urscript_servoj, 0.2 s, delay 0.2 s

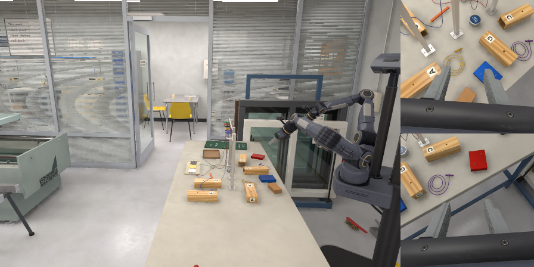R joints 62 24 78 113 109 -39 39, 524 -238 1126, 65 9 -75, 15 -99 0, 49. L joints 65 45 96 113 92 -61 45, 524 239 1127, 65 -10 -75, -14 -99 1, 49. Torso joints 581. Base. Camera -83 1812 1637, 58 -77 -27, -80 -60 1
servoj([1.0857, 0.4257, 1.3533, 1.9645, 1.9020, -0.6805, 0.6879]) # right
rq_move(142) # right
servoj([1.1304, 0.7854, 1.6689, 1.9672, 1.6078, -1.0607, 0.7928]) # left
rq_move(142) # left
set_torso([0.581])
set_base([0.000, 0.000, 0.0000])

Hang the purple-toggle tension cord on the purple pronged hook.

servoj([0.9310, 0.4906, 1.2081, 1.9511, 1.7674, -0.6775, 0.8114]) # right
rq_move(133) # right
servoj([1.0637, 0.8077, 1.5642, 1.9563, 1.5309, -1.0411, 0.8751]) # left
rq_move(133) # left
set_base([0.000, 0.000, -0.0001])
